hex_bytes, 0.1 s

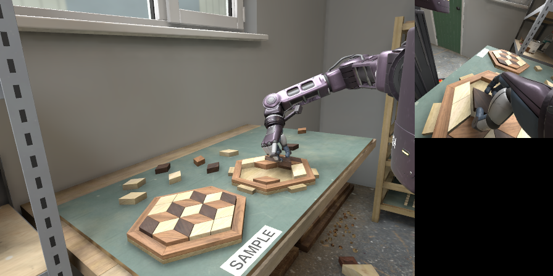R 221 300 793, 33 90 -29, -66 0 -75, 21, tips 14 16 91, 14 61 92, 5 38 53, -8 36 47, -18 35 43. Base. Camera 359, -1 26 97, 100 5 0

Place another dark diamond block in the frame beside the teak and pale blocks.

7E77FE831800800800ED1800800800800800800800800800800800800800800800800800800
